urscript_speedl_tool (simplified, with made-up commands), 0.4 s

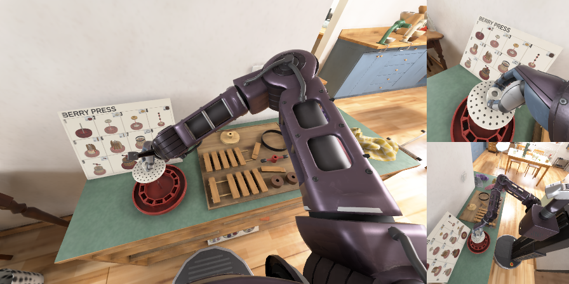R -216 390 263, -39 89 -21, -47 0 88, 22, tips 12 19 105, 19 54 106, 5 55 105, -9 36 47, -18 35 43. Base. Camera 1383, 0 73 68, 100 0 0

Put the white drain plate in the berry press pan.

speedl(in_tool([-0.074, -0.001, 0.144, 0.00, 0.00, 0.00]), a=5)
rq_move(231)
set_thumb([0.000, 0.000, 0.000])
set_index([0.000, 0.000, 0.000])
set_middle([0.000, 0.000, 0.000])
set_ring([0.000, 0.000, 0.000])
set_little([0.000, 0.000, 0.000])
set_base([0.000, 0.000, 0.000])
